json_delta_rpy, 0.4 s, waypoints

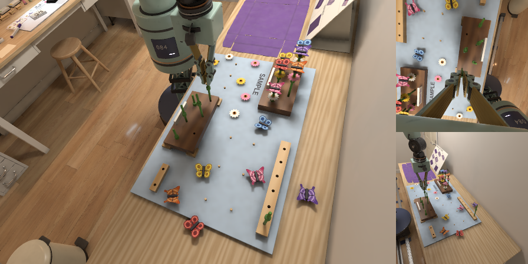R 525 255 990, 0 0 -100, -33 -94 0, 6. Base. Camera 1092 349 1531, -53 -17 -83, -7 99 -15

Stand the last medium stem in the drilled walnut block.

{"arm": {"position": {"x": -1.9, "y": -0.4, "z": -7.9}, "rotation": {"roll": 0.0, "pitch": -0.1, "yaw": 0.0}, "grip": 0.02}, "base": {"forward": -0.1, "left": 0.0, "turn_left": 0.0}}
